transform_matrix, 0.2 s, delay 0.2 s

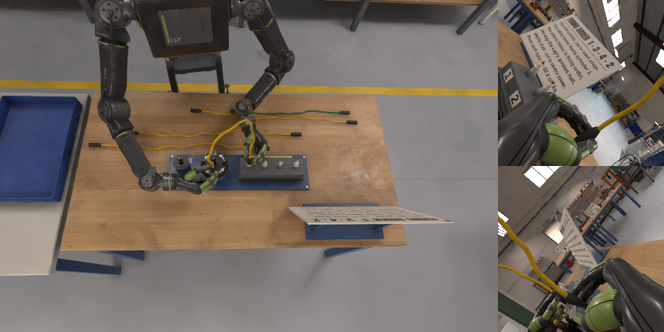R 522 8 133, -47 88 0, 88 47 2, 10, tips 20 35 125, 26 60 126, 7 60 125, -10 43 56, -22 42 51. L 499 151 125, 85 -53 1, -53 -85 -1, 10, tips 23 -34 124, 24 -59 126, 10 -59 126, -10 -43 56, -22 -42 50. Base. Camera 900 13 1111, -35 12 -93, 19 98 6
right matrix: -0.019 0.882 -0.470 0.522 -0.015 0.470 0.883 0.008 1.000 0.024 0.005 0.133; gripper: 0.010; thumb: 0.020 0.035 0.125; index: 0.026 0.060 0.126; middle: 0.007 0.060 0.125; ring: -0.010 0.043 0.056; little: -0.022 0.042 0.051
left matrix: -0.014 -0.533 0.846 0.499 -0.001 -0.846 -0.533 0.151 1.000 -0.009 0.012 0.125; gripper: 0.010; thumb: 0.023 -0.034 0.124; index: 0.024 -0.059 0.126; middle: 0.010 -0.059 0.126; ring: -0.010 -0.043 0.056; little: -0.022 -0.042 0.050
base: 0.000 0.000 0.000

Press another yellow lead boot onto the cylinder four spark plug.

right matrix: -0.010 0.882 -0.470 0.521 0.003 0.471 0.882 0.008 1.000 0.008 -0.008 0.125; gripper: 0.000; thumb: 0.019 0.048 0.119; index: 0.024 0.053 0.123; middle: 0.006 0.053 0.122; ring: -0.011 0.042 0.056; little: -0.021 0.041 0.051
left matrix: -0.001 -0.537 0.844 0.499 -0.002 -0.844 -0.537 0.150 1.000 -0.002 0.000 0.121; gripper: 0.000; thumb: 0.020 -0.047 0.119; index: 0.023 -0.052 0.124; middle: 0.006 -0.049 0.122; ring: -0.010 -0.043 0.055; little: -0.022 -0.042 0.051
